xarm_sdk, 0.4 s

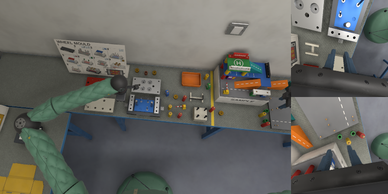R 643 -799 173, 0 0 -100, -96 28 0, 44. L 694 125 136, 0 -1 -100, -99 10 0, 24. Base. Camera 280 -7 1248, 35 0 -94, 0 -100 0
right.set_servo_cartesian([643.1, -799.2, 173.3, -180.0, -0.1, -106.0])
right.set_gripper_position(338)
left.set_servo_cartesian([693.8, 124.8, 135.9, -180.0, -0.3, -95.9])
left.set_gripper_position(183)
base.move(0.0, 0.0, 0.0)

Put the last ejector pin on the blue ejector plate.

right.set_servo_cartesian([643.1, -799.8, 172.7, -180.0, -0.1, -106.0])
left.set_servo_cartesian([684.0, 223.6, 136.0, -180.2, -0.2, -95.9])
